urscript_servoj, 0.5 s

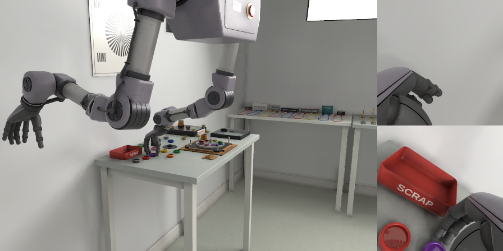R joints 5 0 70 -5 -39 7, 498 -274 17, 0 0 -100, 100 -8 0, 41, tips 15 19 124, 23 75 125, 5 75 125, -11 40 66, -27 38 60. L joints 5 9 102 8 -70 2, 511 317 190, 0 0 -100, -100 0 0, 96, tips 15 12 123, 26 -105 124, 5 -106 125, -16 -106 122, -40 -102 103. Torso joints 653. Base. Camera -478 850 434, 55 -81 -19, -83 -56 0
servoj([0.0897, -0.0079, 1.2237, -0.0804, -0.6728, 0.1212]) # right
rq_move(145) # right
set_thumb([0.015, 0.019, 0.124]) # right
set_index([0.023, 0.075, 0.125]) # right
set_middle([0.005, 0.075, 0.125]) # right
set_ring([-0.011, 0.040, 0.066]) # right
set_little([-0.027, 0.038, 0.060]) # right
servoj([0.0919, 0.1529, 1.7854, 0.1381, -1.2289, 0.0344]) # left
rq_move(0) # left
set_thumb([0.015, 0.012, 0.123]) # left
set_index([0.026, -0.105, 0.124]) # left
set_middle([0.005, -0.106, 0.125]) # left
set_ring([-0.016, -0.106, 0.122]) # left
set_little([-0.040, -0.102, 0.103]) # left
set_torso([0.653])
set_base([0.000, 0.000, 0.0000])

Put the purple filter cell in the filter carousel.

servoj([0.0891, -0.0087, 1.2253, -0.0814, -0.6736, 0.1216]) # right
rq_move(176) # right
set_thumb([0.015, 0.025, 0.124]) # right
set_index([0.023, 0.069, 0.125]) # right
set_middle([0.005, 0.068, 0.125]) # right
